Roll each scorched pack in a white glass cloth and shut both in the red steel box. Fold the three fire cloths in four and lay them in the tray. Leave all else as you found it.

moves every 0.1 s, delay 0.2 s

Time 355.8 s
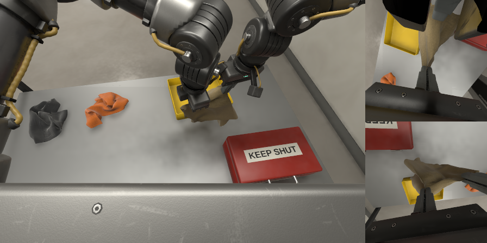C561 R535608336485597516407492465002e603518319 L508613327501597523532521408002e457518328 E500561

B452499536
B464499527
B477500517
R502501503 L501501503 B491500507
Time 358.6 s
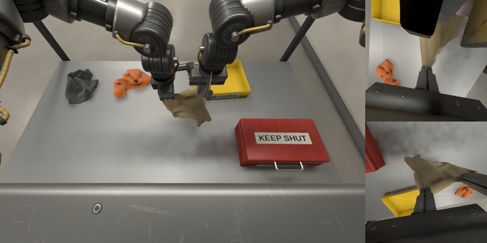C561 R515623348491598520400492495002e576530328 L487628347506598521503521402002e430530329 E500561

R500531519498502500500 L499531520498501500500
R501531518498501500500e495520503 L500532517498500500500
R501529508497500500500 L500529507497500500500
R501525497496500500500 L500524497496500500500
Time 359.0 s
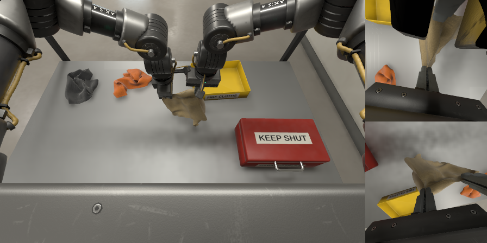C561 R515635355492598518400492499002e573539329 L486640355507598518500518402002e431539331 E500561

R500522483495500500500 L500519484495500500500
R500519474494500500500 L500516476494500500500
R501517470494500500500 L501514472494500500500
R501516469494500500500 L501513473494500500500
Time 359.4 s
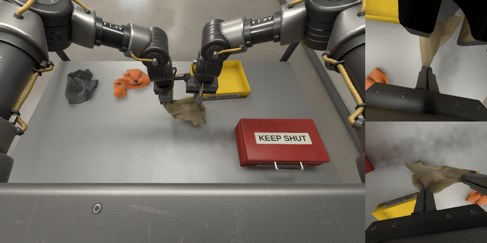C561 R515643352491599513400491499002e572544330 L486648352507599513500513401002e432545331 E500561

R500515470495500500500 L500513473494500500500
R500514470495500500500 L500512472495500500500e500509500
R500513470495500500500 L500512472495500500500e502507500
R500513472495500500500 L500511474495500500500
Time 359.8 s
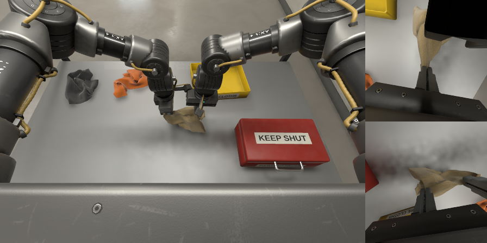C561 R515650339491600504400491500002e573551330 L486654340507600504500504400002e431550331 E500561

R500515474496500500500 L500513476495500500500
R500516476497500500500 L500514478
R500517478497500500500 L500514480497500500500
R500516479497500500500e497512499 L500514481497500500500
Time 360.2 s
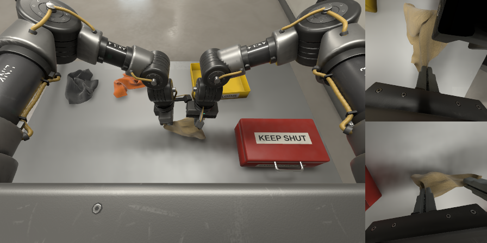C561 R515656328491600499400491500002e573556330 L486659331507600499500499400002e431554331 E500561

R500517479497500500500 L500514482497500500500
R500517480497500500500 L500515482497500500500
R500517481 L500515483
R500517483498500500500 L500514485498500500500
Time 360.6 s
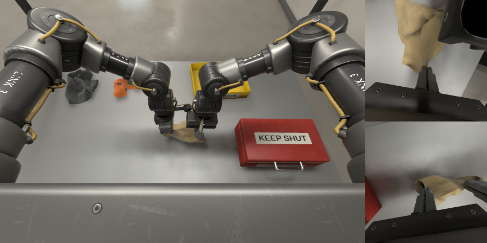C561 R515662321491600496400491500002e573560329 L486664325507600495500495400002e432558331 E500561

R500516484498500500500 L500514487498500500500
R500516485498500500500 L500513489498500500500
R500516485498500500500 L500513489498500500500
R500516486498501500500 L500512490498500500500
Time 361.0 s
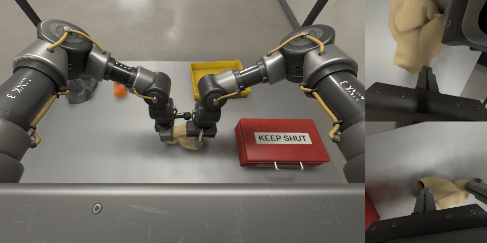C561 R515669314491599492400491500002e572568328 L486671318507599492500492400002e432565330 E500561

R500515488498501500500 L500512490498500500500
R501513490 L500511491
R501512491 L500511492
R501510493 L500510493e504505499
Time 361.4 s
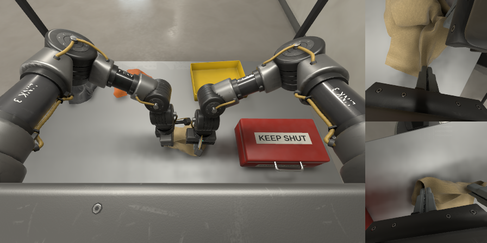C561 R515675309491599490400491501002e571573327 L486675314507599490500490401002e433570329 E500561

R500507495 L500507495e504504499
R500504497 L500504497
R500502498
hold
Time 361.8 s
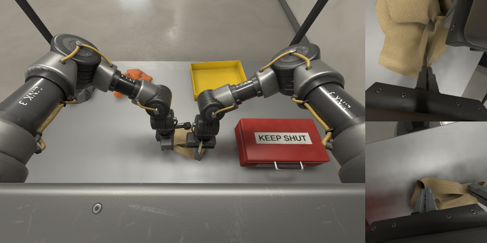C561 R515678307491599490400491501002e571576326 L486678312507599490500490400002e434572328 E500561

hold
L500500499
hold
R500500500500500500510 L500500500500500500510
R500500500500500500504 L500500500500500500504
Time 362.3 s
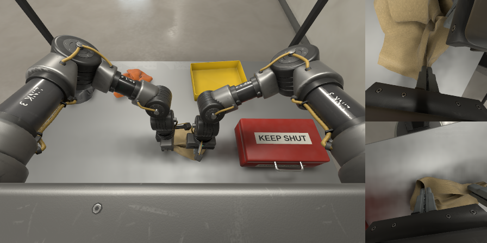C561 R515679307491599490400491501002e571576326 L486679312507599490500490400002e434572328 E500561

R500500500500500500504 L500500500500500500508
R500499499 L500499499
hold
hold
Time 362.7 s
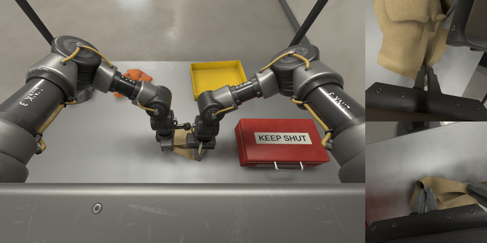C561 R515679306491599490400491501010e571576326 L486679312507599490500490400010e434572328 E500561

hold
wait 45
R500500500500500500508 L500500499500500500509
R500499500 L500499499
R500498499500500500513 L500498498500500500518
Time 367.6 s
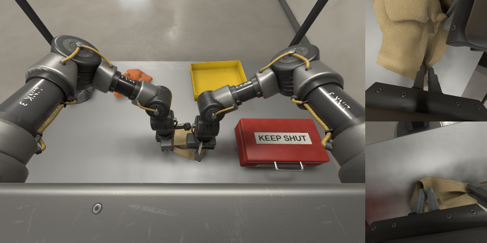C561 R515678306491599490400491501013e571576326 L486678312507599490500490400011e434572328 E500561

R500496499 L500496498
R500494499500500500504 L500494498500500500505
R500491500 L500491499
R501485500 L499486500
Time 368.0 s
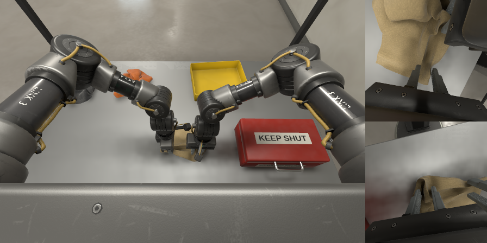C561 R515677306491599490400491501030e571575326 L486677311507599490500490400034e433571328 E500561

R502478500e501481505 L497479500
R502474500 L496477500500502500500
R502475500 L496480500500504500500
R503478500501500499500 L495485501501508501500
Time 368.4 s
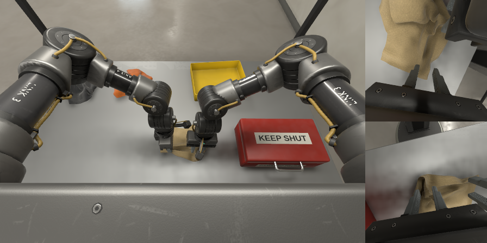C561 R515669306491599490400491501030e572569328 L485670311507599490499490400034e431566329 E500561

R504481502502499498500 L494488503502513501500
R504483503502499498500 L493490505502516501497e504485502
R505484506502500498500 L492492508503517500500e502483502
R506484507502500498500 L492493511503517500500e499484502
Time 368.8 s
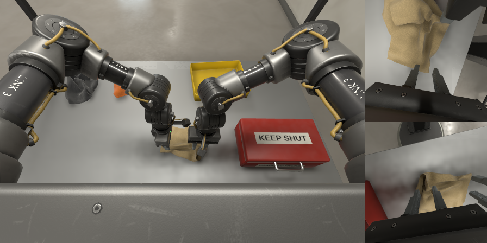C561 R517661307493599492400493500030e572562329 L483665312505600491484492402034e431560330 E500561

R507485508502500498500 L491493513503517501500e498489501
R507486509502500498500 L490493515503517501500e495488501
R507487511502500498500 L489494517503517501500
R508489512502500498497 L487496519503517501500
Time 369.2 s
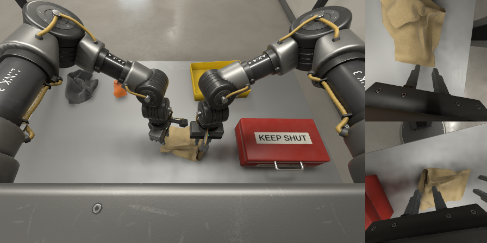C561 R519655310495600495400496500030e573556330 L480662317502600495461496408031e431555331 E500561

R509490513502500498500 L486496520502517501497e485498499
R510492513502500498500 L486497522502517500496e484499499
R510493514503500498500 L486498522503517500500e488498499
R508495513 L488499521503514500500e489498499
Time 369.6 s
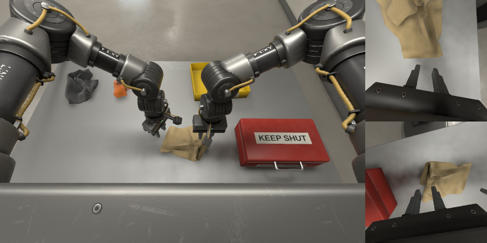C561 R523652315498600498400498500027e575552330 L475661325501600497441498419027e426553331 E500561

R506496510501500499500 L491498515502510501500e491499499
R504499505501500499500 L494500508501505501500e493503499
R502500502 Le498500500
L500500500500501500500
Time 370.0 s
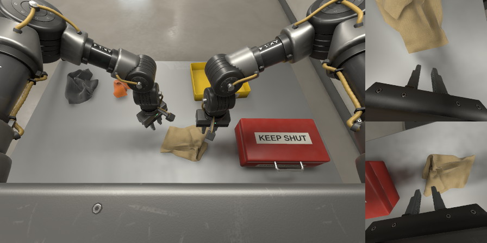C561 R525650319500600500400500500027e576550330 L471660332500600500430500429027e423552330 E500561

hold
hold
L501500501500502500500
L502501502500505500500
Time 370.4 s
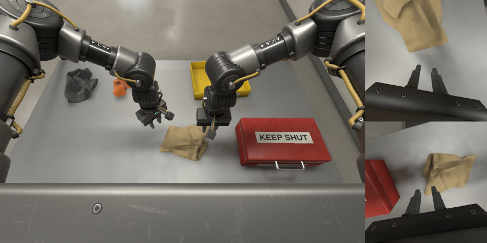C561 R526648319500600500400500500027e577548330 L471658332500600500429500430027e423550330 E500561

R500500500 L505501503500509500500
L507502504500514500500
L509503505500516500500
L509504505500517500500e509506501
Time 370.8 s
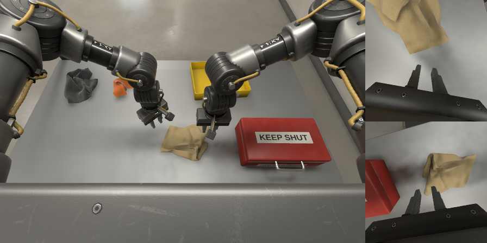C561 R526648319500600500400500500027e577548330 L473659333500600500421500438027e425550331 E500561

L509506504500518500500e506510500
L508507505500518500500e507510500
L509507505501518500500
L508509504501518500500
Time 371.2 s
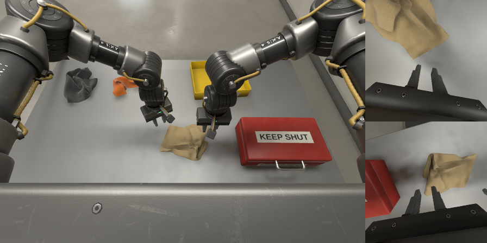C561 R526648319500600500400500500027e577548330 L476661335500600500409500459027e428553331 E500561

L509509503500518500500
L509509503500518500500e507509499
L509510503500517499500e505513499
L509511503500517499500e507513499
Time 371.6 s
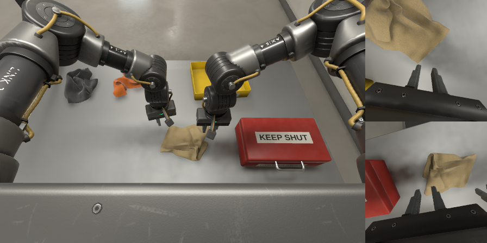C561 R526649319500600500400500500027e576548330 L479664336500600500402500482027e432556331 E500561

L509513503500518499500e508511499
L509513502500518498500e507513499
L509515501500517498500e502518497
L508516501500515498500
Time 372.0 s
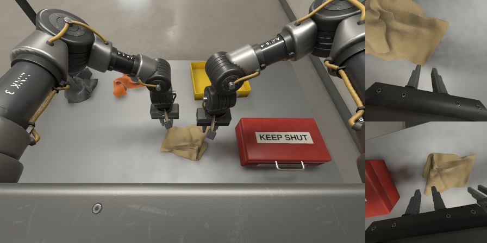C561 R526648319500600500400500500027e577548330 L483669337501600500400501507027e435560330 E500561

L506513501500512499500
L504509501500508499500
L502504501501504499500
hold
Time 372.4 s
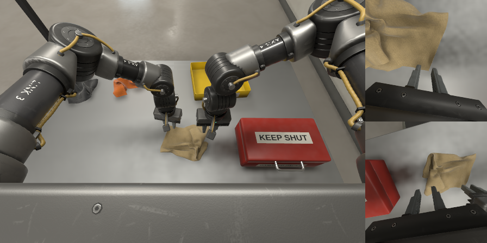C561 R526649319500600500400500500027e577549330 L486674338503600499403503523027e437566329 E500561

hold
L500500500500500500500
hold
hold
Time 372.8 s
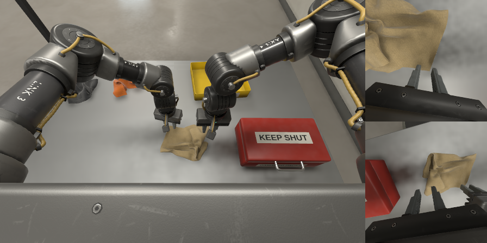C561 R526649319500600500400500500027e577549330 L486675338504600500403504525027e437566329 E500561

L500502500
L500504500
L499507501
L499510501e498511498
L499510501500500499500e497514498
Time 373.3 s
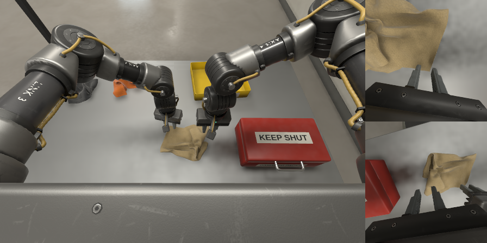C561 R526649319500600500400500500027e577548330 L486676338504600500403504525027e437567329 E500561

L500509500e495514497
L500506500
L500505499
L500503500
